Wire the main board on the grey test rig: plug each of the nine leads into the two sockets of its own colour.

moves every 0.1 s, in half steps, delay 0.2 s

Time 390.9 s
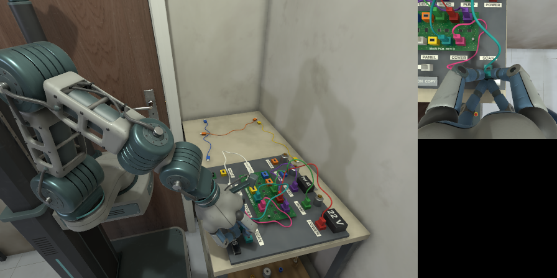C534 R515624331543590510452532418008t500482655i521500657m500509652r489500652e430524339

Ri492502496
Ri491502496
Rt500503499i491502496
R500500500i491502497
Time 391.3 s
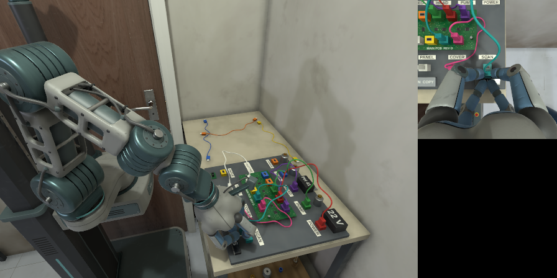C534 R515624331543590509451531418013t500480656i521500657m500512654r486500654e430524339

Ri491502497
Ri492502497
R506502502501498498500i492502496
R518506503501496498500i492502496
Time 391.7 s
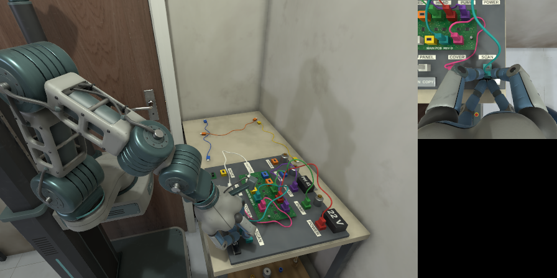C534 R515624331543590509452531418014t500480657i521500657m500512654r486500654e430524339

R526508503501496498500i492502496
R524510503501496498500t500504498i492502496
R516510502i492502496
R510508501501498498500i492502496
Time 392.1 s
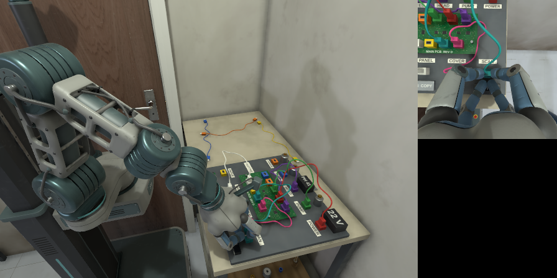C534 R520626332544589511455532417013t500480656i521500657m500512654r486500654e434525338

R506506502i492502497
R502506501i492502497
R499506502i492502497
R500508500i491502496
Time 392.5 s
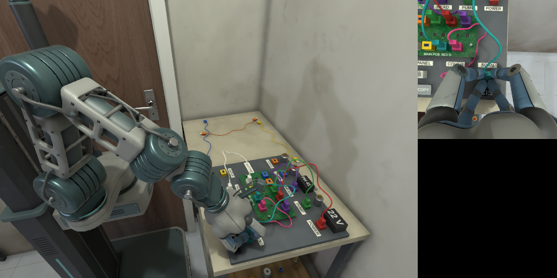C534 R521627332544589511455533417013t500480656i521500657m500512654r486500654e436525338

R500506500i491502496
R500506500i491502496
Ri492502497
Ri492502497
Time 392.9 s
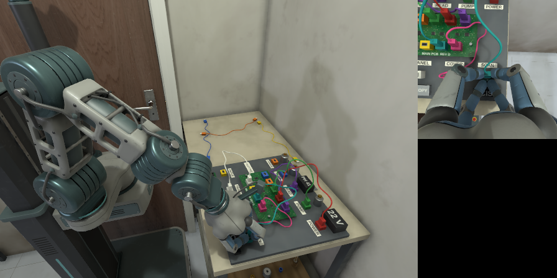C534 R521628332545589511455533417013t500480656i521500657m500512654r486500654e437526338

Rt500505498i490502495m500498499r502500499
Rt500507497i488502494m500496497r504500497
Rt500508497i486502493m500494497r506500497
Rt500509496i484502492m500493496r507500496
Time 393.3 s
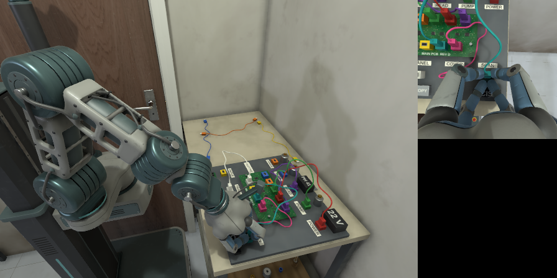C534 R521628332545589511456533417012t500480656i521500657m500511653r488500653e437526338

Rt500510495i483502491m500493496r508500496
R498504499500502500500t500513494i479502489m500489494r511500494
R496502501500506500500i478502488m500489493r512500493
R492502500500510500500i478502488
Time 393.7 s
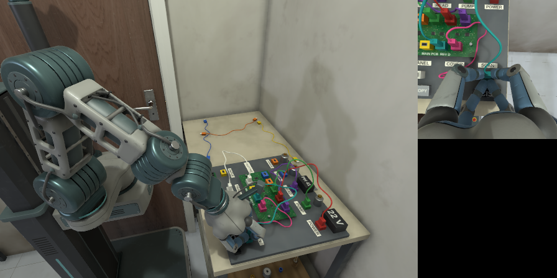C534 R521628332545589511455533417009t500481656i520500657m500509652r489500652e437526338

R492502500499512502500i478502488
R490502499499510502500i478502488
R492502500499508502500i478502488
R492504500i478502488
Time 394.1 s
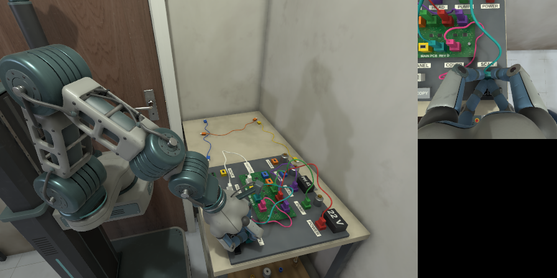C534 R520628332546589508449533420008t500481656i520500657m500509652r490500652e436525339

Ri478502488
R494504498501502502500i478502488
Ri478502488
R496504499i478502488
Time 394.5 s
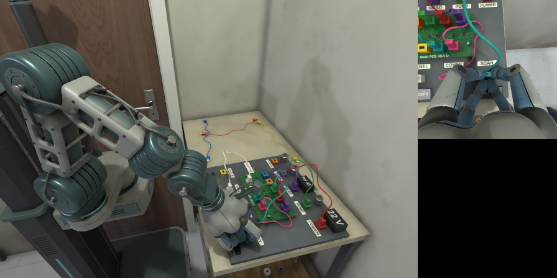C534 R519628332546589507448533422008t500481656i520500657m500509652r490500652e435525339

Ri478502488
Ri478502488
Ri478502488
R495504496499494502500i478502488
R495506495500488500500i478502488
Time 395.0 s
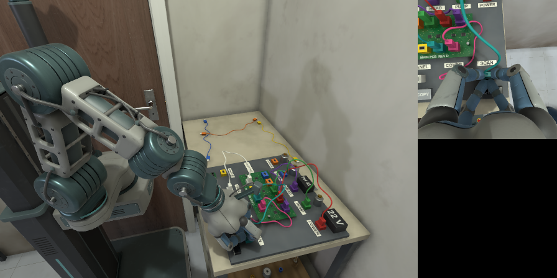C534 R519628332546589507448533421008t500481656i520500657m500509652r490500652e435525339

R495506495500486500500i478502488
R495506496499488502500i478502488
R494506500i478502488
R495506503501504502500i478503488
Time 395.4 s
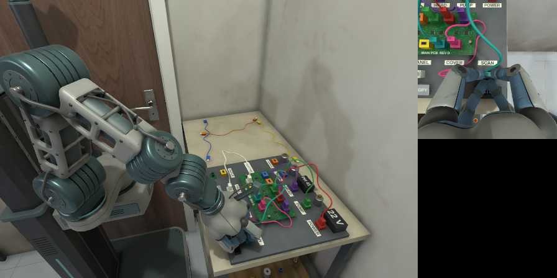C534 R519629332546588511456533417008t500481656i520500657m500509652r490500652e436525338

R495506503501512502500i478503488
R496506501499512502500i478503488e495504503
R496506499499504502500i478503488
R495506496499496502500i478503488
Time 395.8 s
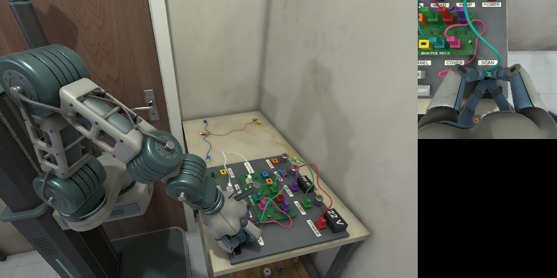C534 R519629332546588509451534420008t500481656i521500657m500509652r490500652e435525338

R498506499499494502500t501513493i478503488
Ri478503488
R494506498i478503488
Ri478503488
